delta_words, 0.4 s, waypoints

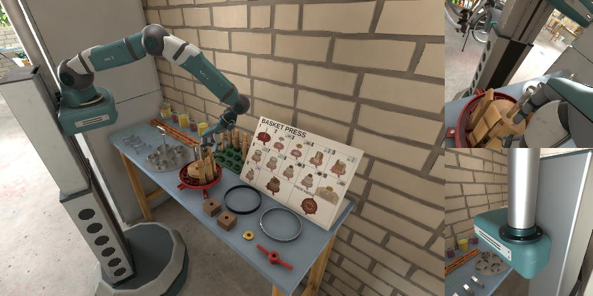R -83 542 795, -6 98 -17, -95 0 32, 11, tips 15 29 124, 15 65 126, 6 44 70. Base. Camera 1535, -4 55 84, 100 7 0

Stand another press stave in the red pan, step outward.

R right 25 up 25 away 23 tipnear 11 cw 13 tipright 14 close 1t500499500i500500499m500500503
